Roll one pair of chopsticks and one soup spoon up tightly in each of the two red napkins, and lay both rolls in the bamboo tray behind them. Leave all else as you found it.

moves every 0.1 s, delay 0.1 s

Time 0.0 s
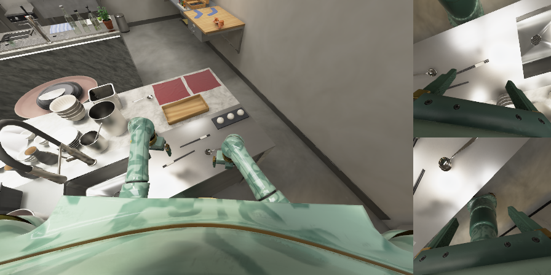C559 R524673311500600500599500490110e558613247 L440663325500600499401500511110e446613253 E502558

hold
Le490501499
L500499500e475502499
Le464501500
Le459498501
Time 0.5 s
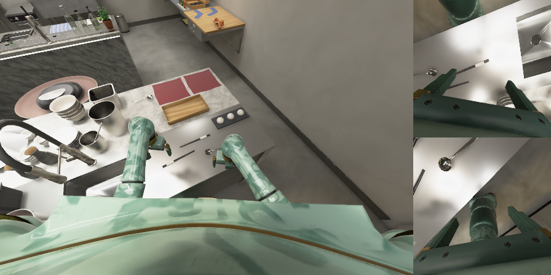C559 R524673311500600500599500490110e557613247 L440663325500600499401500511110e441613253 E502558

L500500500e457495504
Le457491507
Le458488509
Le459485511
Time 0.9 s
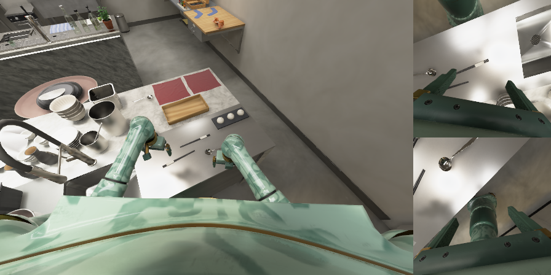C559 R524673311500600500599500490110e558613247 L441663325499600499401499511110e420610256 E502558

Le460483513
Le463480516
Le466477517
L501499500e470476518
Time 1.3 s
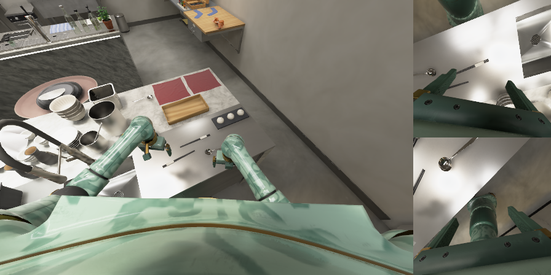C559 R524673311500600500599500490110e558613247 L441663325499600499401499511110e408604261 E502558

Le474475519
Le477474520
Le480473520
Le484474520
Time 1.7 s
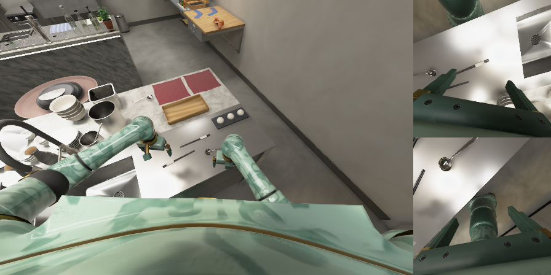C559 R524673311500600500599500490110e558613247 L441663325499600499401499511110e397594269 E502558

Le487474519
Le490474519
Le492474519
Le495476518
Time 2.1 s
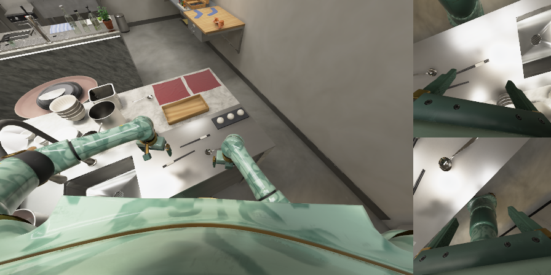C559 R524673311500600500599500490110e558613247 L441663325500600500401500511110e392583277 E502558

R500499500e514499508 L500499499
Re529496517
Re534492523
Re533489525
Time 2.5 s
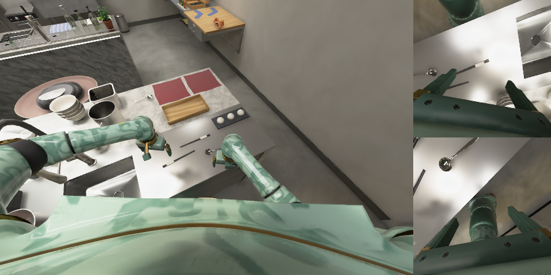C559 R524673311500600500599500490110e567612253 L440663325500600499401500511110e391577282 E502558

Re530486527
R500499500e528484529 L500500500
Re525481530
Re521479530
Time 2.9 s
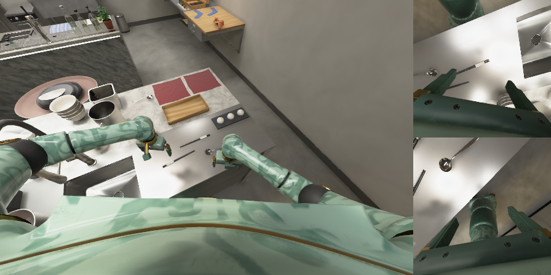C559 R524673311500600500599500490110e578605264 L440663325500600499401500511110e391577282 E502558

R500499500e517477530
Re514476530
Re511475530
R500499500e507473529
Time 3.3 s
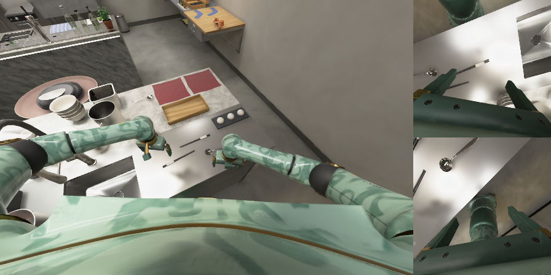C559 R524673311500600501599500490110e584595277 L440663325500600499401500511110e391577282 E502558

Re504472528
Re501472527
R501498500e499472526 L501499500500502500460
R507485502500495501500e507472520 L509490501500517500460
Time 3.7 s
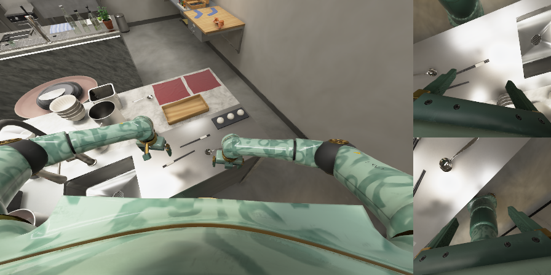C559 R524673311500600500599500490110e585587285 L440663325500600499401500511110e391577282 E502558

R514470503500488501500 L519479502500535500460
R518462504499484500500 L525473503500545500461
R519461504499484500500 L526473503500546500500
R518461505500484500500 L525473503500546500500e510489517
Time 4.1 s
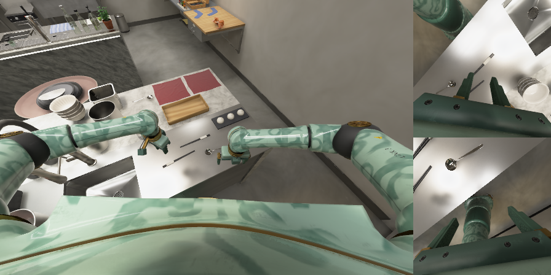C559 R531659313500600500600500510110e593573291 L449653326500600499424500565036e393574287 E502558

R517461505500484500500 L525473503500546500500
R517460505500484499500 L524474503500546500500
R518460505499484499500 L525474503500546500500
R518461504499484500500 L525473503500546500500
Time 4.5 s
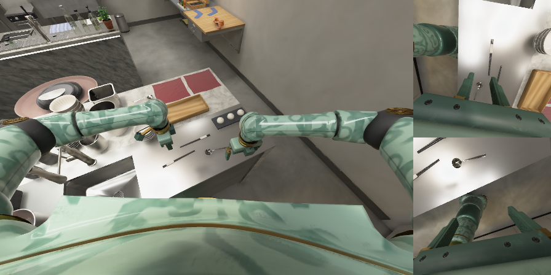C559 R539642315500600500595500532110e603562291 L460642327500600500482500598036e398570293 E502558

R518461504500484500500 L525473503500546500500
R518461505500484500500 L525473503500546500500
R518461505500484500500 L525473503500546500500
R518461505500483499500 L524473504500546500500
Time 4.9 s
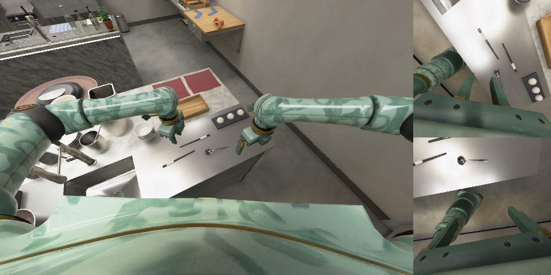C559 R546626317499600501585500553110e611552288 L471630329500600499548500588036e405566300 E502558

R518461505500483499500 L524474504500546500500
R518461505500484500500 L525474503500546500500
R519461505500484500500 L525473502501546500500
R519460505500484499500 L525473503501546500500
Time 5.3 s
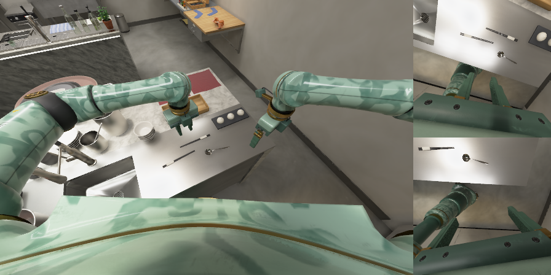C559 R553612319499600501572500569110e616545285 L480621330500600499589500545036e411563304 E502558

R518460504500484499500 L525473503500546500500
R518461504500484500500 L524473503500546500500
R518462505499484500500 L524473503500546500500
R518461505500484499500 L525474503500546500500
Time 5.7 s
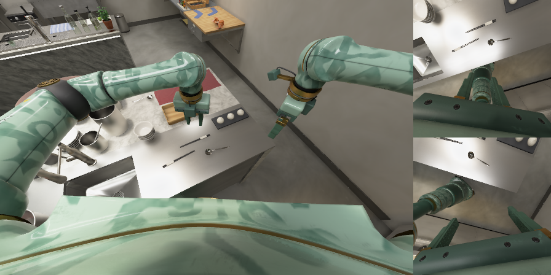C559 R561596320499600500554500584110e621537280 L490609332500600500598500479036e420559308 E502558

R518461505500484499500 L525474503500546500500
R518461504500484499500 L525473503500546500500
R518461504500485500500 L524473503500546500500
R518461504500484500500 L524473503501546500500
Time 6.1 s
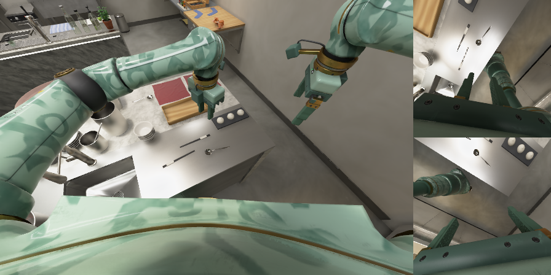C559 R569577323499600500530500595110e624529275 L502596333500600499556500417036e434553312 E502558

R518462505500484499500 L524474503501546500500
R518462505500485499500 L525473503500546500500
R517464504500486500500 L524475503500544500500
R511476502500490500500 L515483502500529500500
